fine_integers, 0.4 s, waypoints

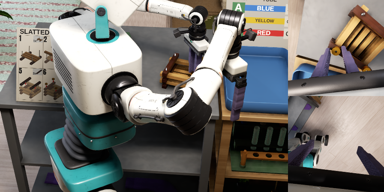R 294 -329 1187, 0 0 -100, 0 -100 0, 128. L 527 168 919, 0 0 -100, 8 100 0, 33. Base. Camera -392 -1202 2033, 36 71 -60, 89 -45 0
29359,-32854,118684,31415,-19,16,12800,52679,16777,91923,-1188,-31387,15,3320,0,0,0

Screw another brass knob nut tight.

29382,-32848,118641,31418,-18,8,12800,52620,16772,91891,11808,-29110,-1,3320,4,-2,-2
